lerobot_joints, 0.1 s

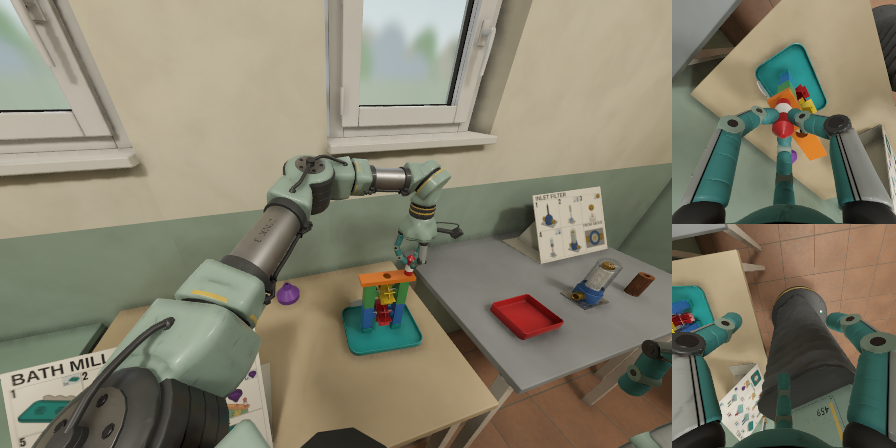R joints 114 35 -78 123 -102 123 33, 345 -127 409, 2 1 -100, -95 -31 -2, 104, tips 0 -60 147, 52 30 146, -52 30 147. L joints 107 28 -112 69 -102 101 -125, 607 221 280, 0 0 -100, -65 -76 0, 12, tips 0 13 146, 12 -8 146, -13 -7 146. Torso joints 406. Base. Head 41 30. Camera 95 59 686, 66 56 -50, 65 -76 0
{"right_j1.pos": 114.5, "right_j2.pos": 34.8, "right_j3.pos": -78.4, "right_j4.pos": 123.4, "right_j5.pos": -102.4, "right_j6.pos": 122.7, "right_j7.pos": 32.7, "right_grip.pos": 73, "right_thumb_x.pos": 0.0, "right_thumb_y.pos": -59.9, "right_thumb_z.pos": 146.5, "right_index_x.pos": 51.9, "right_index_y.pos": 30.1, "right_index_z.pos": 146.4, "right_middle_x.pos": -51.7, "right_middle_y.pos": 29.8, "right_middle_z.pos": 146.6, "left_j1.pos": 107.4, "left_j2.pos": 28.1, "left_j3.pos": -111.7, "left_j4.pos": 68.9, "left_j5.pos": -102.1, "left_j6.pos": 100.6, "left_j7.pos": -124.9, "left_grip.pos": 9, "left_thumb_x.pos": 0.0, "left_thumb_y.pos": 12.8, "left_thumb_z.pos": 145.6, "left_index_x.pos": 12.0, "left_index_y.pos": -8.1, "left_index_z.pos": 145.5, "left_middle_x.pos": -13.1, "left_middle_y.pos": -7.0, "left_middle_z.pos": 145.8, "t1.pos": 405.9, "forward.pos": 0.0, "left.pos": 0.0, "turn_left.pos": 0.0, "pan.pos": 40.6, "tilt.pos": 29.7}

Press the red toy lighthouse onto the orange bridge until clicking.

{"right_j1.pos": 114.5, "right_j2.pos": 34.8, "right_j3.pos": -78.2, "right_j4.pos": 123.7, "right_j5.pos": -102.3, "right_j6.pos": 122.7, "right_j7.pos": 32.9, "right_grip.pos": 73, "right_thumb_x.pos": 0.0, "right_thumb_y.pos": -60.5, "right_thumb_z.pos": 146.6, "right_index_x.pos": 51.9, "right_index_y.pos": 30.2, "right_index_z.pos": 146.3, "right_middle_x.pos": -51.9, "right_middle_y.pos": 29.8, "right_middle_z.pos": 146.5, "left_j1.pos": 107.9, "left_j2.pos": 28.2, "left_j3.pos": -111.7, "left_j4.pos": 69.3, "left_j5.pos": -102.0, "left_j6.pos": 101.0, "left_j7.pos": -124.8, "left_grip.pos": 14, "left_thumb_x.pos": -1.0, "left_thumb_y.pos": -12.6, "left_thumb_z.pos": 129.2, "left_index_x.pos": -17.9, "left_index_y.pos": 10.2, "left_index_z.pos": 120.7, "left_middle_x.pos": 18.5, "left_middle_y.pos": 11.1, "left_middle_z.pos": 120.2, "t1.pos": 405.9, "forward.pos": 0.0, "left.pos": 0.0, "turn_left.pos": 0.0, "pan.pos": 40.5, "tilt.pos": 29.7}
